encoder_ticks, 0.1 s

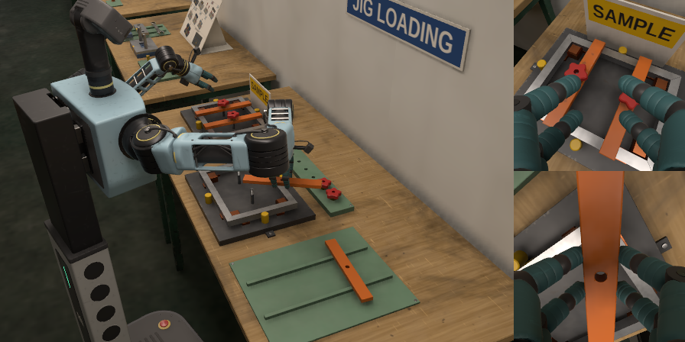R joints 104 60 -110 113 -87 81 10, 441 -245 116, 0 -1 -100, -75 -66 0, 24, tips 19 -19 130, 19 21 131, -19 21 131, -19 -19 131. L joints 20 42 -6 124 -154 88 -57, 555 329 206, 75 13 -65, 17 -99 0, 31, tips 19 24 131, 19 -24 131, -19 -24 131, -19 27 131. Torso joints 723. Base. Camera -355 -1258 966, 48 69 -54, 80 -59 -4
3235,2729,799,3332,1061,2966,2163,24,19,-19,130,19,21,131,-19,21,131,-19,-19,131,2276,2529,1984,3460,291,3051,1398,31,19,24,131,19,-24,131,-19,-24,131,-19,27,131,723,0,0,2048

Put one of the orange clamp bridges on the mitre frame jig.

3218,2604,823,3343,1076,2951,2153,9,19,-1,123,19,-10,116,-19,-10,116,-19,10,116,2273,2529,1986,3461,292,3049,1397,31,19,24,131,19,-24,131,-19,-24,131,-19,27,132,724,0,0,2048
